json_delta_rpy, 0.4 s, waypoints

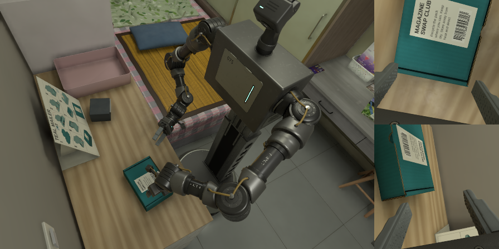R 398 -133 139, 88 41 -24, 26 2 97, 70. L 519 96 151, 0 -20 -98, -100 -4 0, 99. Base. Camera 750 399 1227, -41 -40 -82, -82 56 14

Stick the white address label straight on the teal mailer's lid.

{"done": true}
